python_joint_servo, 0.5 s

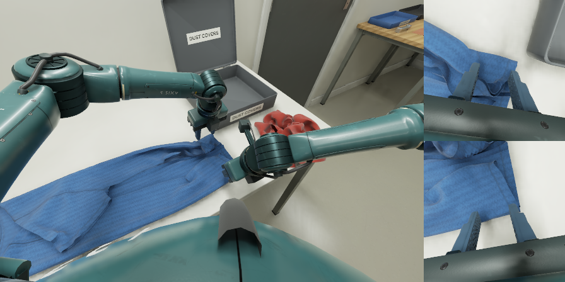R joints 89 29 -114 120 -132 57 -108, 406 -25 861, 38 28 -88, 58 -82 -1, 44. L joints 86 16 -104 77 -102 76 -80, 543 75 858, 17 13 -98, 58 -82 0, 44. Torso joints 394. Base. Head 6 49. Camera 107 8 1319, 66 7 -75, 10 -99 0
right.servo_j([1.546, 0.504, -1.988, 2.101, -2.308, 0.998, -1.887])
right.gripper.move(0.044)
left.servo_j([1.505, 0.272, -1.823, 1.339, -1.788, 1.330, -1.395])
left.gripper.move(0.044)
torso.move(0.394)
base.move(0.000, 0.000, 0.000)
head.move(0.102, 0.850)

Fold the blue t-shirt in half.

right.servo_j([1.493, 0.472, -2.008, 2.029, -2.364, 0.973, -1.887])
left.servo_j([1.462, 0.249, -1.842, 1.299, -1.818, 1.290, -1.396])
